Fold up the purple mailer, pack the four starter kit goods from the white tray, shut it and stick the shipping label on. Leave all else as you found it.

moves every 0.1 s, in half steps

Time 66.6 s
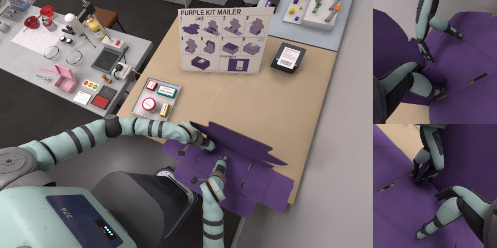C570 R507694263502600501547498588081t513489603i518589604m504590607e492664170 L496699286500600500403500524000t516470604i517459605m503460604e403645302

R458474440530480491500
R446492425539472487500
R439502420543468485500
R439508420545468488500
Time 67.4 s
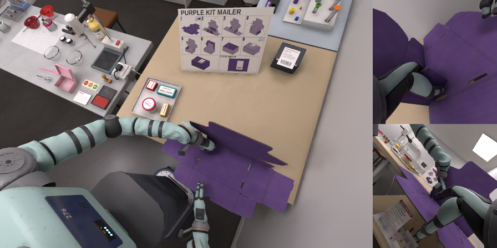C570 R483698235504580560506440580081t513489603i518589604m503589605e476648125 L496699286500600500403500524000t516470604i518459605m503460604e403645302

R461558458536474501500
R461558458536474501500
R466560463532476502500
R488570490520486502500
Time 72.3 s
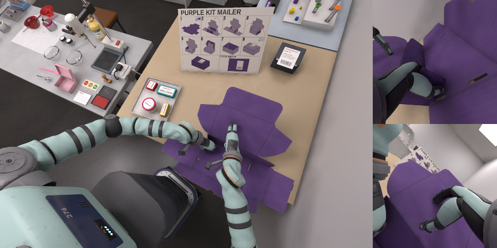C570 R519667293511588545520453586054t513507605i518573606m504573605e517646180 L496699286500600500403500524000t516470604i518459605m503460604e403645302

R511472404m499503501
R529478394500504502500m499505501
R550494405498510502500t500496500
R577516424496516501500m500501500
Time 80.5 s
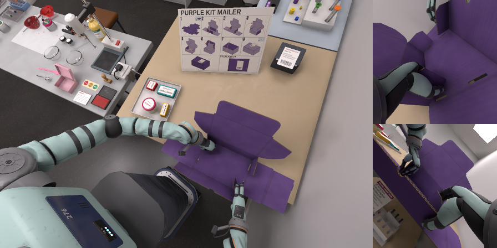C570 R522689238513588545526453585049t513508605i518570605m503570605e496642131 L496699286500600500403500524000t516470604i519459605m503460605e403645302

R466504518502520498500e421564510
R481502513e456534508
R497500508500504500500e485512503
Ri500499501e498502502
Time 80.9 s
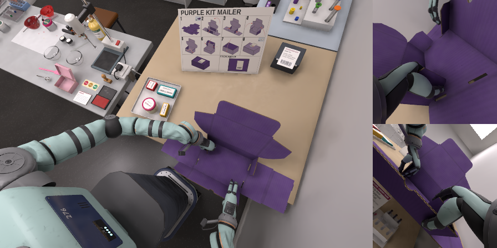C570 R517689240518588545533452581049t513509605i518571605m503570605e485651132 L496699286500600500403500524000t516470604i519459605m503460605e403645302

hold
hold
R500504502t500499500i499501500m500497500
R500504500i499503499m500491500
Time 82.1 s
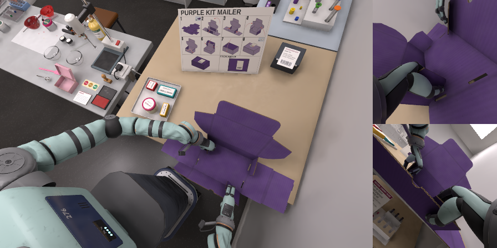C570 R515691238518588545533452581020t513525603i517561605m504555604e482651131 L496699286500600500403500524000t516470604i519459605m503460605e403645302

R498504500t501508498i500493498m500490498
R498502500t501507499i500493499m500492500
R498504500t501508498m500494499
R500504500t501508498i500495499m500495499
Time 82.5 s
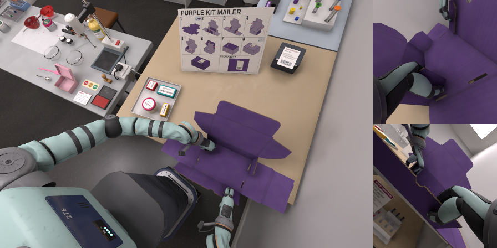C570 R514692238518588545533452581008t513530602i517553604m503548604e481651130 L496699286500600500403500524000t516470604i519459605m503460605e403645302

Rt501508498i500496499m500494498
Ri500496499m500493498
Ri500497500
Rt501509498i500497500m501493498
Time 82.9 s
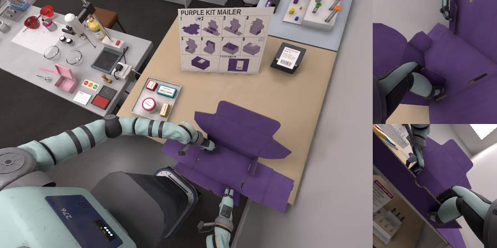C570 R514692237518588545533452581006t513530603i517551603m503547605e481651130 L496699286500600500403500524000t516470604i519459605m503460605e403645302

Rm501492498
Rt502511497i500496499m501492497
Rt501509497i500497499m500493497
R505496505t500503499i500499500m500498499
R506488503t500499500i500501500m500501500
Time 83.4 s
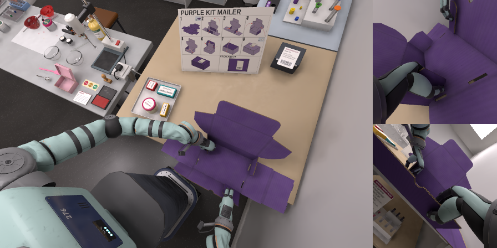C570 R514691237518588545533452581007t513529603i517550604m503547605e481651130 L496699286500600500403500524000t516470604i519459605m503460605e403645302

R499470494i500502500m500502500
R493452482t500499499i500503500m500503499
R490446476t500499499i500503500m500503499
R498448475500496500500t500495500i500507501m500507500
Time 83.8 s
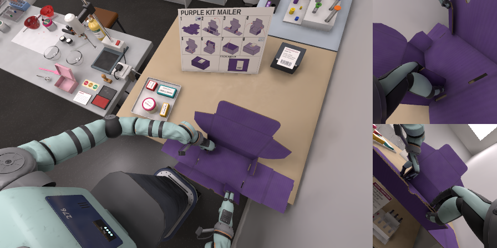C570 R512682234518588544533452581013t513526603i517553604m503550605e481645125 L496699286500600500403500524000t516470604i519459605m503460605e403645302

R535460474504474501500t500487500i500514501m500515500
R575474469509454504500t500482501i500518501m500519500
R599508461522460502500t500480501i500520501m500520500
R604550454535478496500t500482501i500520500m500518500
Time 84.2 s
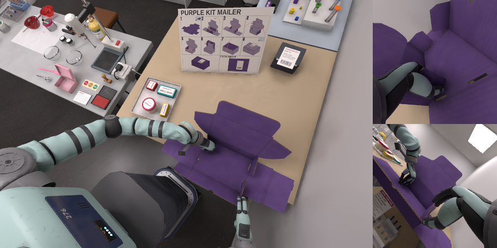C570 R522677227507585552515447584042t513513604i517569605m503566605e504619122 L496699286500600500403500524000t516470604i519459605m503460605e403645302

R585580448542498493500t500483500i500514500m500519500
R562600448540516493500t500487499m500515500e462608528
R549612454534530494500t500491498i500505499e444622539
R542614461528540493500t500495499e433624555
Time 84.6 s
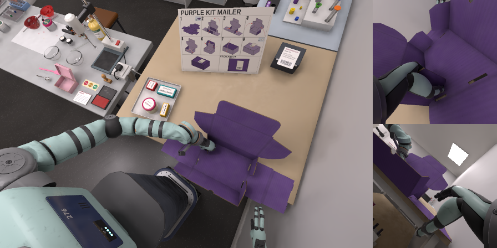C570 R541698215515563576515422561081t513492604i517587605m503588605e499638130 L496699286500600500403500524000t516470604i519459605m503460605e403645302

R533602474520542491500e442604565
R528582489514538492500
R529564499507532495500
R527552507505528497500
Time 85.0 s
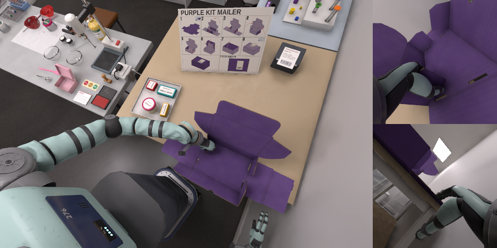C570 R549716210539551576524414545081t513489603i517589604m503589605e490657145 L496699286500600500403500524000t516470604i519459605m503460605e403645302

R524534523502518498500
R522514536
R515504529
hold
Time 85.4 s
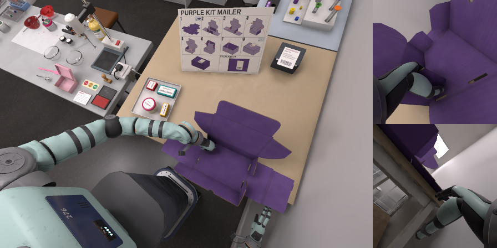C570 R553720215546550574527413542081t513489603i517589604m503589605e491661155 L496699286500600500403500524000t516470604i519459605m503460605e403645302

hold
hold
hold
hold
hold
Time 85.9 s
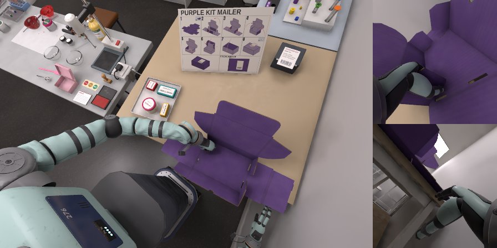C570 R553720215546550573527413542081t513489603i517589604m503589605e491661155 L496699286500600500403500524000t516470604i519459605m503460605e403645302

R500498502
hold
hold
R512502523
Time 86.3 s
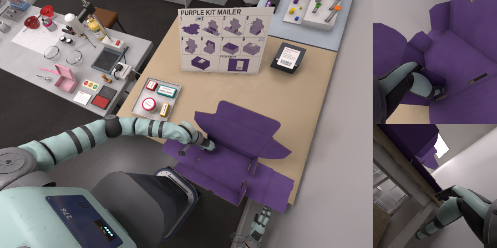C570 R553720215546550573527414542081t513489603i517589604m503589605e491661154 L496699286500600500403500524000t516470604i519459605m503460605e403645302

R521496538
R518470526498498502500
R509442506496496501500
R500430500493490503500 L497528504
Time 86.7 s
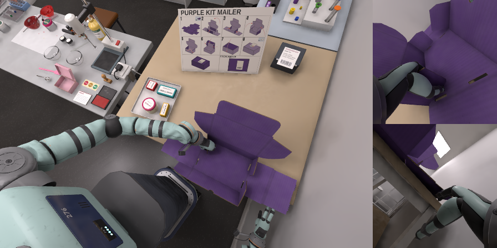C570 R556712220544552573526415545081t513489603i517589604m503589605e492658150 L496699286500600500403500524000t516470604i519459605m503460605e403645302

R495428503493488503500m500501500
R489430506495486503500
R482432509495486503500 L497530506
R471438515495488503500
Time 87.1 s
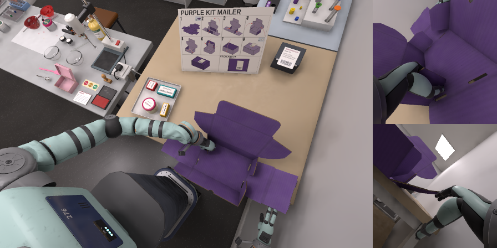C570 R552697221535557574524418552081t513489603i517589604m503589605e493649136 L496699286500600500403500524000t516470604i519459605m503460605e403645302

R460442517498490502500
R456448518498492502500
R453454522498492502500i501501500
R448462527500494500500
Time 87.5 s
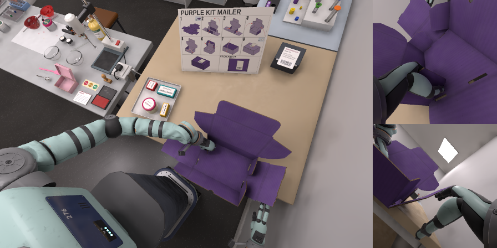C570 R541686224530559575522419555081t513489603i517588605m503590605e490643128 L496699286500600500403500524000t516470604i519459605m503460605e403645302

R446468531500496500500i501502499
R445476533500496500500
R446484531500494500500i501502499
R450490530i502504499
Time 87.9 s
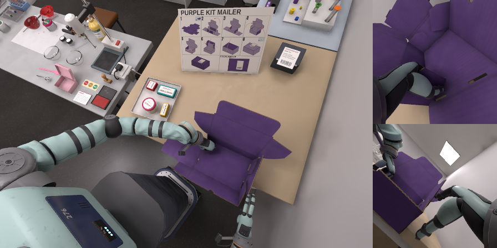C570 R528681231528559575520419556081t513489603i517586605m503590605e484645125 L496699286500600500403500524000t516470604i519459605m503460605e403645302

R458492531498496502500
R470490539487490504500i502505498
R483488550476484508500i503504499
R496488558466480510500
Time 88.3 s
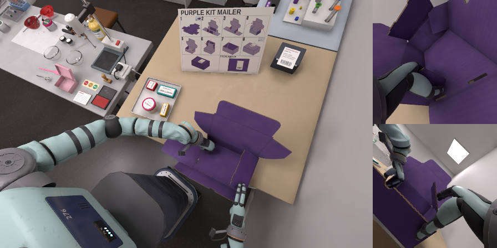C570 R522679237521567571519425564081t513489603i517590604m503590605e486645127 L496699286500600500403500524000t516470604i519459605m503460605e403645302

R505488560457480511500i503502499
R508494554452482509500
R506500546448484509500i502499501
R505506529448486509500t501503501i501498501
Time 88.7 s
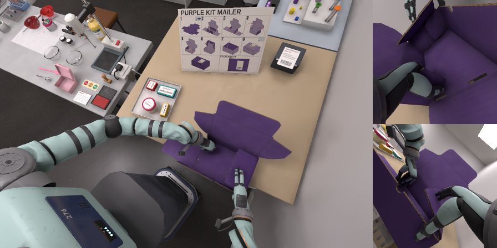C570 R522679248506591542513458590081t513488603i519592603m503590605e509634137 L496699286500600500403500524000t516470604i519459605m503460605e403645302

R506510509454484506500i501497501e580424551
R507508483467480502500i500497501e556418528
R508504467479480502500i499498501
R507502475489488502500t499500500i498499500m500497500
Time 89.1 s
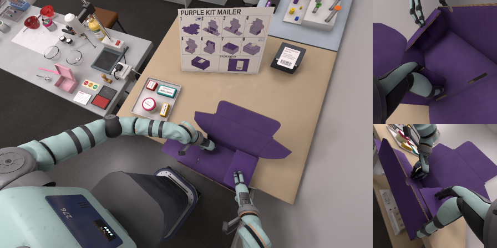C570 R523680243501598522501478598081t514490604i519590604m503593605e522617144 L496699286500600500403500524000t516470604i519459605m503460605e403645302

Rm500496501
Rm500495501
R502502502
Rm501496501
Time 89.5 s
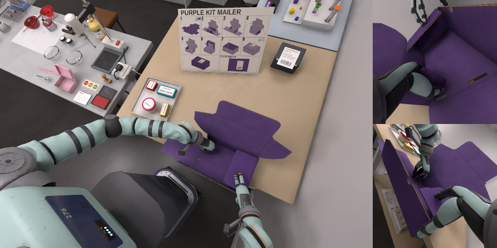C570 R523680242500598521500479598081t513490603i518587605m503591605e523614144 L496699286500600500403500524000t516470604i519459605m503460605e403645302

Ri500503499m501496501
R504502503496492501500t500504501i500496500m500493500
R512500502492474501500i500496500m500494500
R522500502488462498500t500505501i500496500m500494500
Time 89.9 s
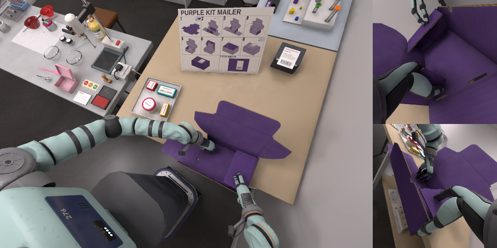C570 R525680242499598518487482598079t513493604i518582606m503587605e526609147 L496699286500600500403500524000t516470604i519459605m503460605e403645302

R530500505490454498500t500506500i500499499m500494500
R528500511492448501500t500506500i500501499m500494501
R527498517496446501500i500501499m500494501 L499530504
R526500523500446500500t500505500i500507498m500494501
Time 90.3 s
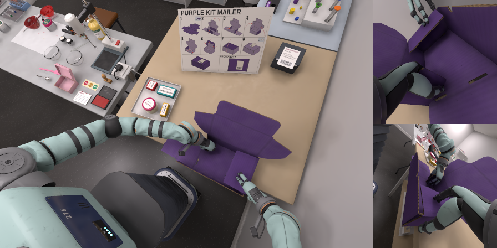C570 R529680244494599512455486588069t513499604i518580607m504582605e529612155 L496699286500600500403500524000t516470604i519459605m503460605e403645302

R527504529500448502500t500505500i500507498m500495500
R528506536500450502500t500506500m499495500
R529506540502452502500t500505500m499495500
R527506541502454502500t500505500m499495500
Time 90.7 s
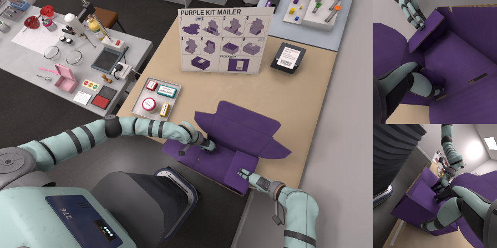C570 R535681251487598511422483560062t513506604i518585606m504577605e531621171 L496699286500600500403500524000t516470604i519459605m503460605e403645302

R516512533496466497500t500505500m500495500
R506516523492482490500t499505500m500495500
R501520514492494488500t499504500m500495500 L497530504
R498522510494500491500t500504500m499495501
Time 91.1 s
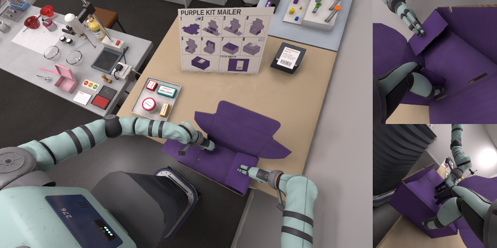C570 R536684256490599506414489549055t512511604i518585606m504572604e530623183 L496699286500600500403500524000t516470604i519459605m503460605e403645302

R499522508t500504500m499500501
R499522506497502495500
R497522506495502493500t500503500
R497520506495502493500t500503500
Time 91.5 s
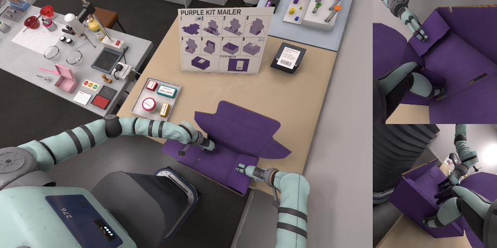C570 R535688257495600503414494550052t513514604i518585605m503574605e530624185 L496699286500600500403500524000t516470604i519459605m503460605e403645302

R499518506497502495500
R499518506497500495500t500501500i500499500
R499518506497500495500t500505499i500497501m500497500
R499518506497500495500t500506499
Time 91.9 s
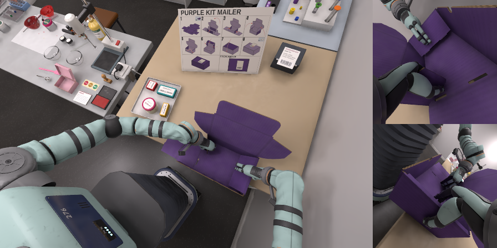C570 R535691258498600501413498550050t513514604i518582606m503573605e529626186 L496699286500600500403500524000t516470604i519459605m503460605e403645302

R501514506497500495500t501508499i500499500
R501508506497500495500t501509499i500498501m500498500
R501506504497500495500t501510499i500497501m500497500
R502506502497500495500t500511498i500496501
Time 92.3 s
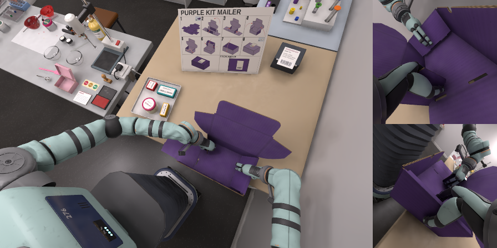C570 R535693258502600499413502550047t513516604i518580607m503571605e529626187 L496699286500600500403500524000t516470604i519459605m503460605e403645302

R504506503497502495500t500512498m500496500
R504506503497502495500t500512498i500497501
R504506501t500512497i500496500m500496499
R504506501t500513497i500496500m500495499
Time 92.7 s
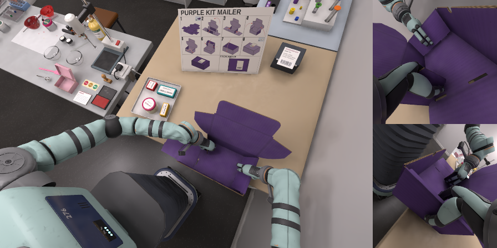C570 R536693257505600498414506550038t513521603i517575608m503569605e529625187 L496699286500600500403500524000t516470604i519459605m503460605e403645302

R504506501t501513497i500496500m500494499
R504506503t501513498i500496500m500494500
R504506503t501513497i500495499m500493499
R504504503t501513496i500495499
